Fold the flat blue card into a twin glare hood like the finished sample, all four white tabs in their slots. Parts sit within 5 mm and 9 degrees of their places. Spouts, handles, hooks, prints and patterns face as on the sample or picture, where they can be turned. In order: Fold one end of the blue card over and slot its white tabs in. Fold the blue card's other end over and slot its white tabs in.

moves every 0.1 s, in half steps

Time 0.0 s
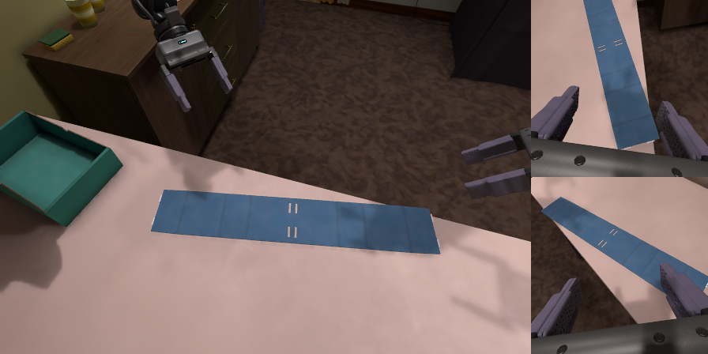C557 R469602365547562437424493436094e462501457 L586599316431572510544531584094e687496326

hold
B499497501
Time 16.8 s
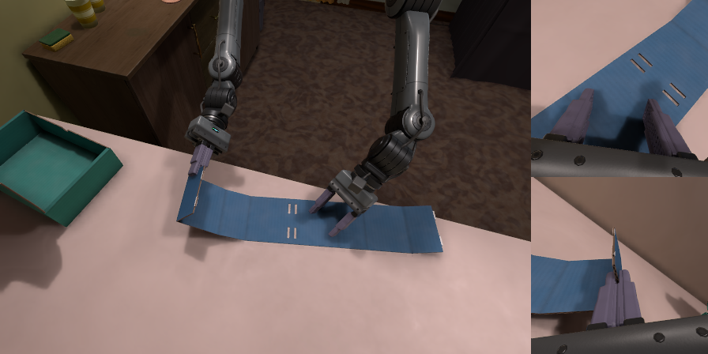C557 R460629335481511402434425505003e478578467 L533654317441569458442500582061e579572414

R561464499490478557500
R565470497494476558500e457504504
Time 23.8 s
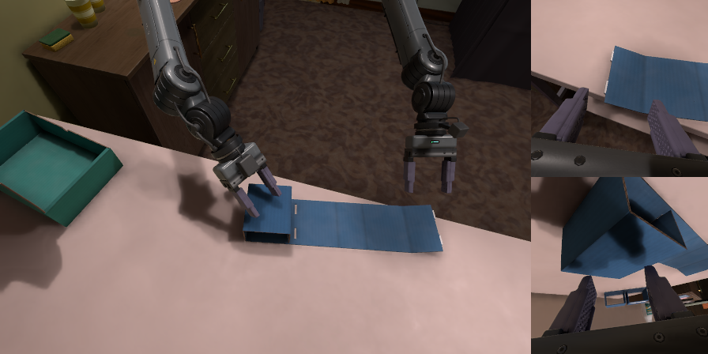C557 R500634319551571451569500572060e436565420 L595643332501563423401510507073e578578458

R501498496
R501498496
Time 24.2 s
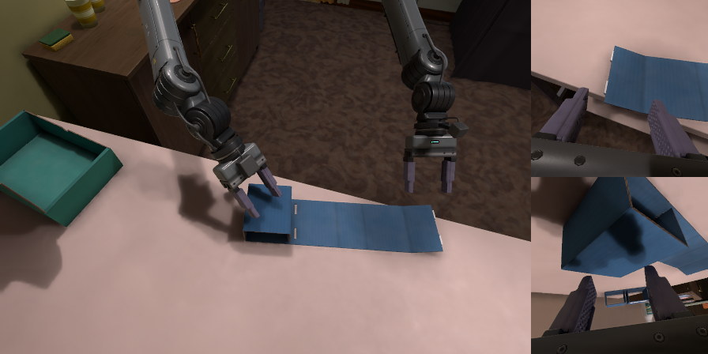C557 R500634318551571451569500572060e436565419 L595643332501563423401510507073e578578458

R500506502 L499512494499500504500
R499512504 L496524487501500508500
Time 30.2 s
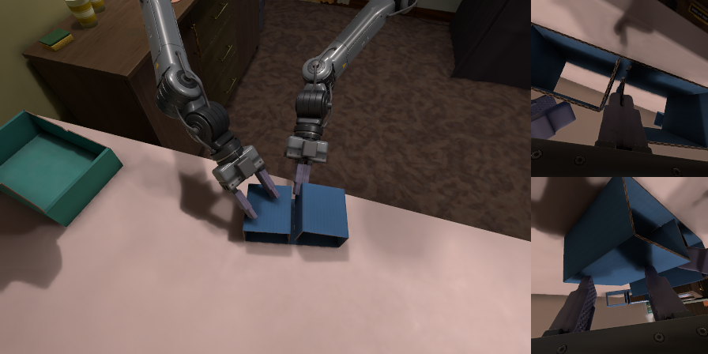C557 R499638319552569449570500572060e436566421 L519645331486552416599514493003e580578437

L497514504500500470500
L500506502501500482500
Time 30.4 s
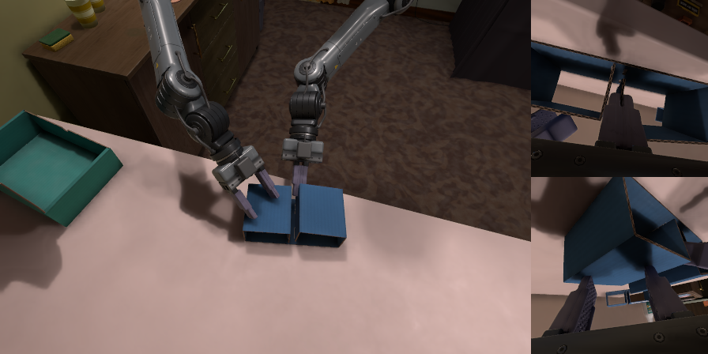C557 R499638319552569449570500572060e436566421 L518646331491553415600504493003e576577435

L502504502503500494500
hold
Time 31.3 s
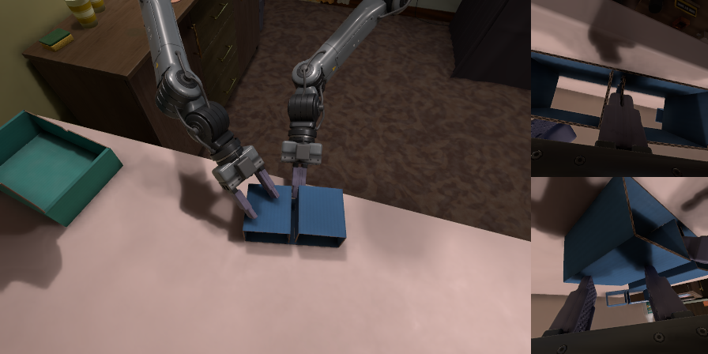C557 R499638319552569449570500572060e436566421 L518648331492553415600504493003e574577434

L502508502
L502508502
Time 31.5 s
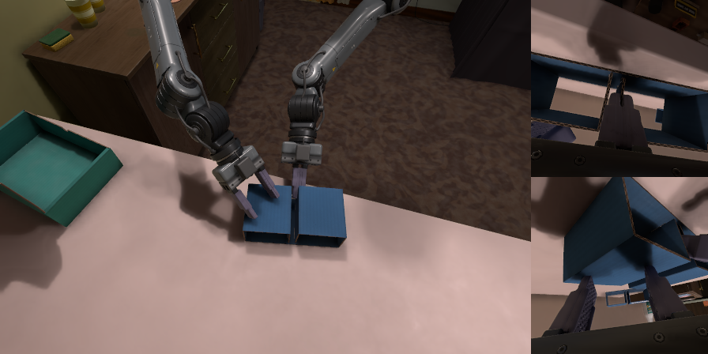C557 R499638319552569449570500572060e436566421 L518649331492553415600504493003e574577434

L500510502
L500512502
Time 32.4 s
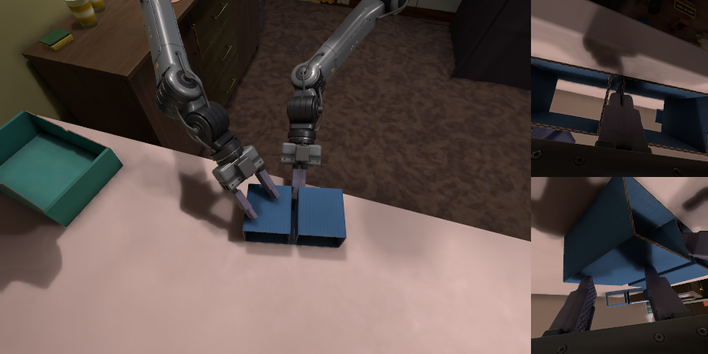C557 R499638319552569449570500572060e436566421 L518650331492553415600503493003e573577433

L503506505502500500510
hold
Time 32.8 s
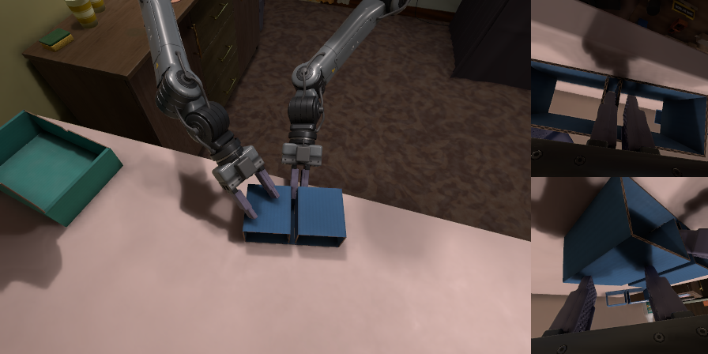C557 R499638319552569449570500572060e436566421 L519650331492553416600503493013e573577434

L503502510
R498524514 L501502518
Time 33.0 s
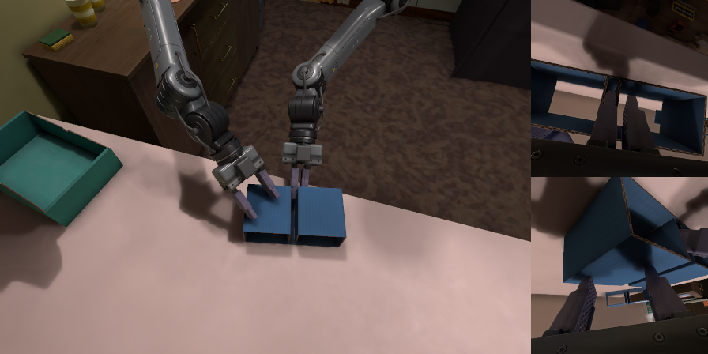C557 R499638319552569449570500572060e436566421 L519650332492553416600503493013e574577434

R497512518 L504500531e516506516
R497496522 L504498543e523506525
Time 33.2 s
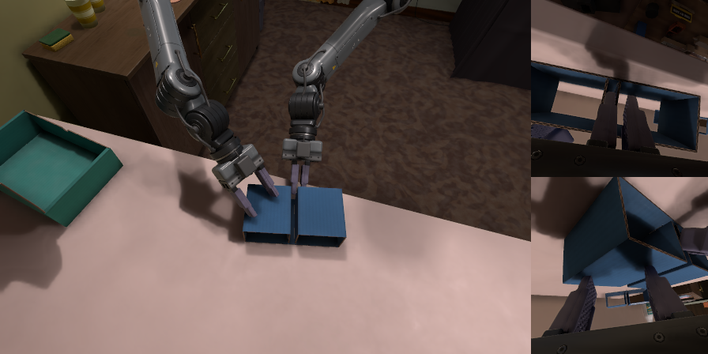C557 R498638321551570450570500572060e436566422 L519650335492553416600503493013e575577436

R494472525 L506494555
R491450531 L504486559500500500540
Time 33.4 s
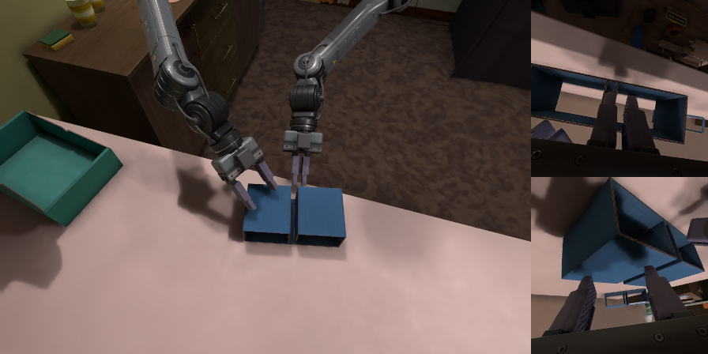C557 R498634324551571451570500572060e433566424 L520649342492554416600503493013e578578440

R486446540 L504480557500500500540
R487454547 L504476555500500500540
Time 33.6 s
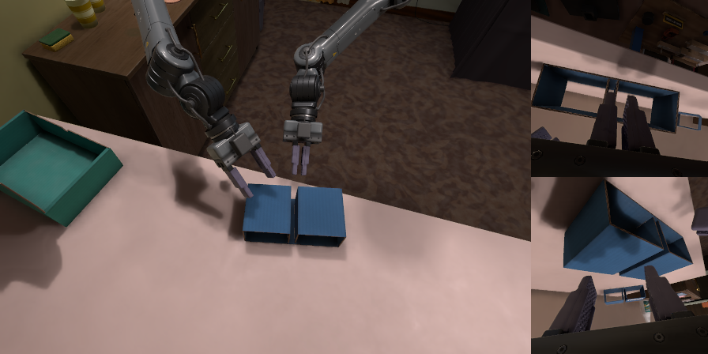C557 R496628329551571451570500572060e429566429 L520646348492554416600503493014e581579445

R488466539 L506476543500500500540
R492476527 L502480529500500500539
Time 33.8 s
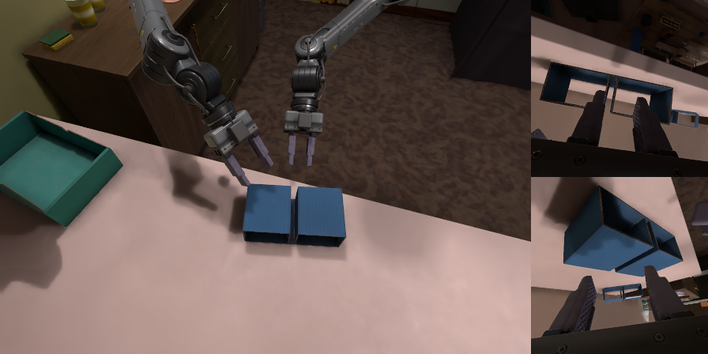C557 R495625333551571451570500572060e425565433 L521644353492554416600503493043e583579450

R496486512 L500490512
hold
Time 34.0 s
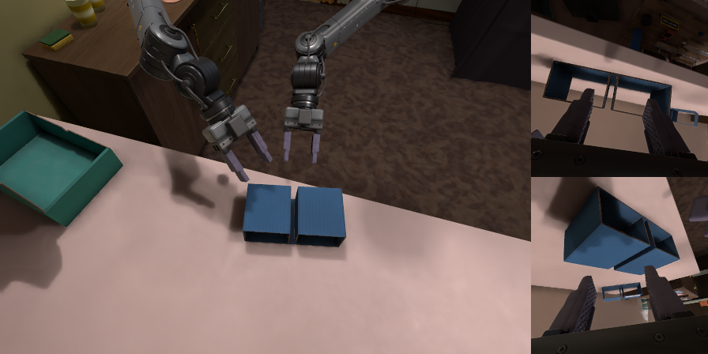C557 R495623334551571451570500572060e423565434 L521643353492554416600503493060e584579451

hold
L500500500
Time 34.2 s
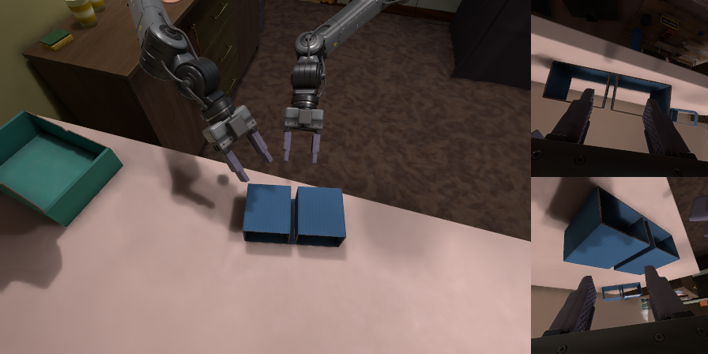C557 R495623334551571451570500572060e423565434 L521643353492554416600503493060e584579451

hold
hold
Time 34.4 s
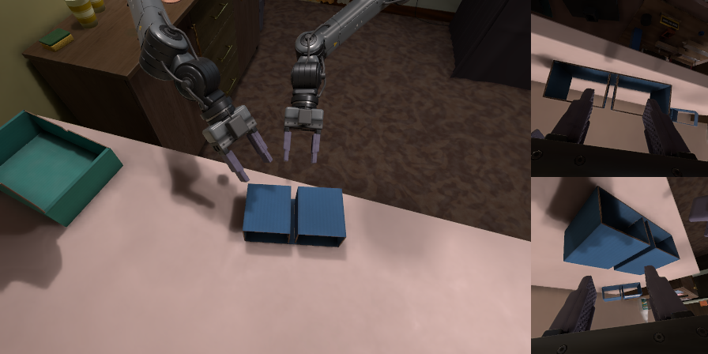C557 R495623334551571451570500572060e424565434 L521643353492554416600503493060e584579451

hold
hold
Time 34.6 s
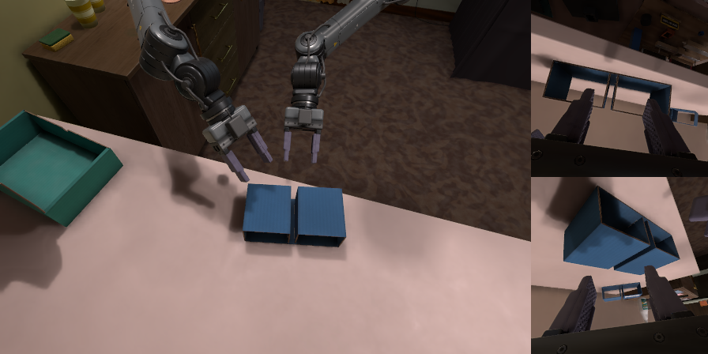C557 R495623334551571451570500572060e424565434 L521643353492554416600503493060e584579451

hold
hold
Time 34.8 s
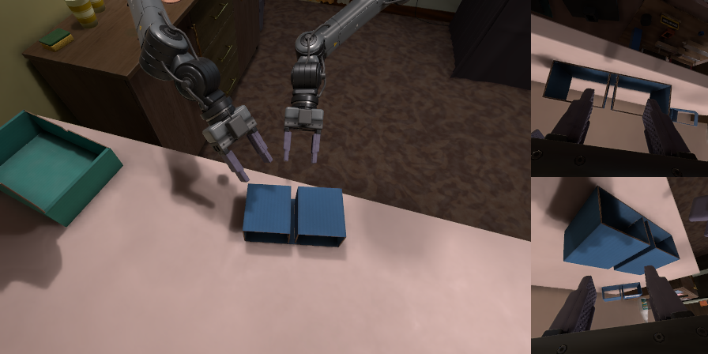C557 R495623334551571451570500572060e424565434 L521643353492554416600503493060e584579451

done
